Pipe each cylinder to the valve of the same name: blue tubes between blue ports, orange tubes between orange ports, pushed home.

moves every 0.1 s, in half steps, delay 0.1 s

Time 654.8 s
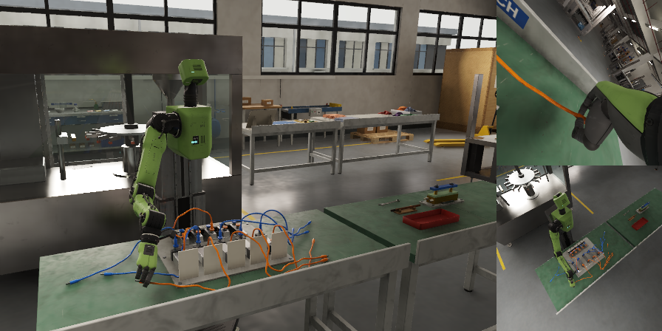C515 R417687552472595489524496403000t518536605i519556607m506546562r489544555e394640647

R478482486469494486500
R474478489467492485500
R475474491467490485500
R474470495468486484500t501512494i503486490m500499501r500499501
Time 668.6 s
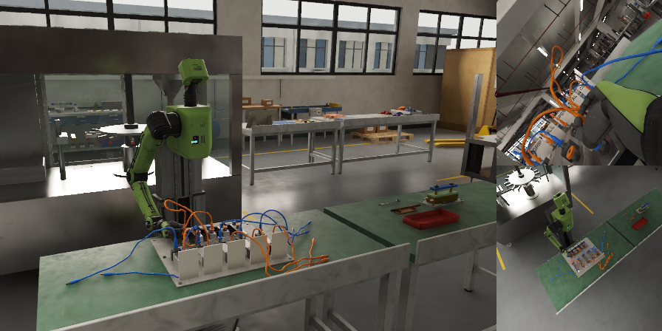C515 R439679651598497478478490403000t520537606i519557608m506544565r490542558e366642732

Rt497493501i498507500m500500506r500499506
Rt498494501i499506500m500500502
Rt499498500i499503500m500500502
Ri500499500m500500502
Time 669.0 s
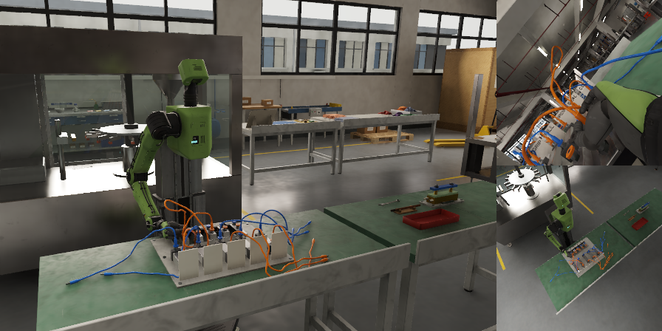C515 R439679651597497478478490403009t517530607i518564608m507543572r490540566e366642732

R500498500501500503500t500501500i500499500
R500496500504498506500i500499500
R500494500505498509500
R499494502507498510500
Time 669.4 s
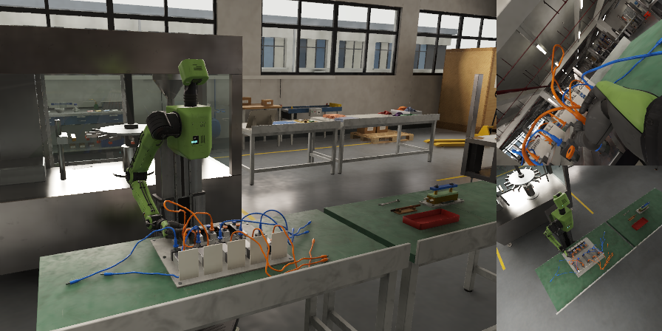C515 R439678651598501479479491403008t517530607i518563608m507543574r490540566e364641733

R499496502507498510500
R500496500507498510500
R500494500507498510500
R500494500507498510500
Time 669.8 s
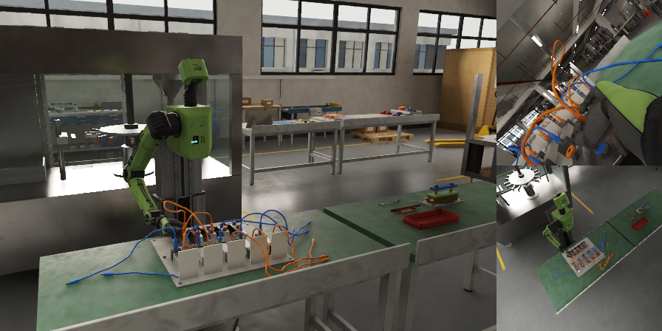C515 R439678651598509480480495402008t517531607i518563608m507543574r490540566e361639734

R500494500505498509500
R500496500505498509500
R500496500507498510500
R500494500507498510500
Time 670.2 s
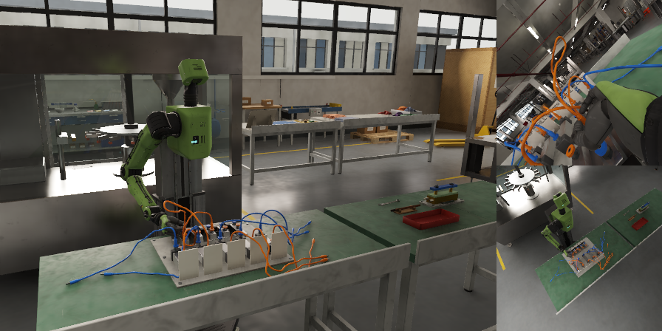C515 R439677651597517482482498402008t517531607i518563608m507543574r490540566e357636734

R500496500506498507500
hold
hold
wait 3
R503500499
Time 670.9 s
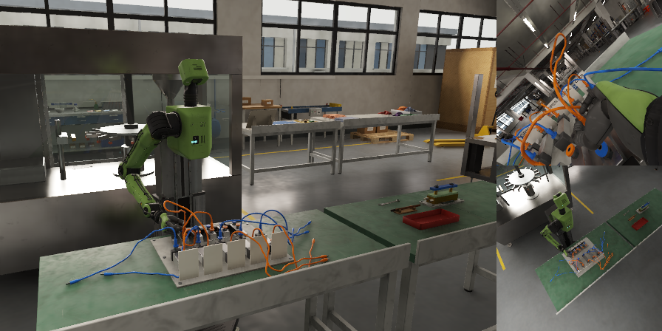C515 R438676651596521484483500401008t517531607i518563608m507543574r490540566e356635733

hold
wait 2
R500498500t500504500i500495500
R499498497
Rt500504500i500495500
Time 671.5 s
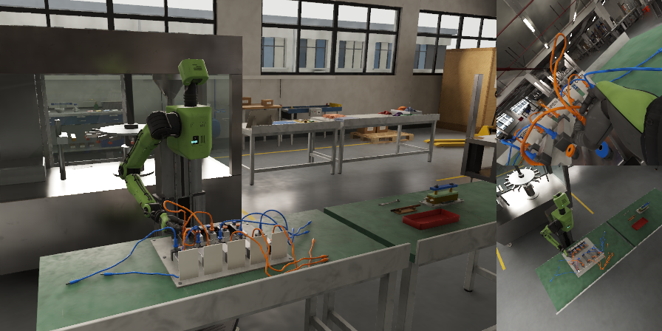C515 R439676651596521484483500401005t517532607i518561608m507543574r490540566e356635733

Ri500495500
Rt500502500i500495500
Rt500502500i500495500
Rt500498499i500499499
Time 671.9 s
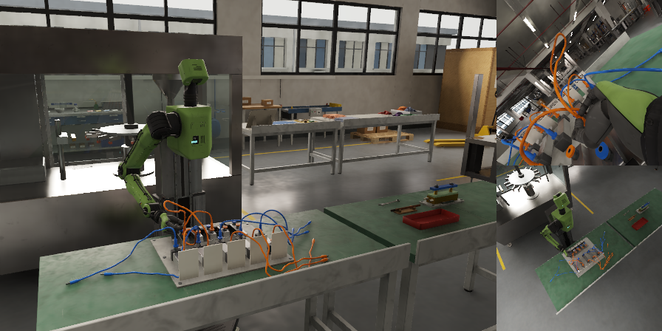C515 R439676651597520484483500401000t517535607i518556609m507543574r490540566e356635733

Rt502511493i503488492m500500499r500500499
Rt503522485i505479484m500500497r500500497
Rt505529478i507474477
Rm500500497r500500497
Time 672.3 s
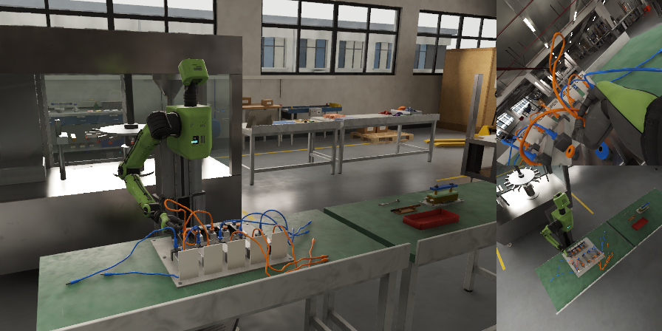C515 R439676650597520484483500401000t517535607i519555608m507543572r490540564e356635733

Rt505529477i507475478m500500497r500500497
Rt504527479i506475479m500500497
R499502502499500502500t504526480r500500498
Rt503519488i504483487m500500501r500500501
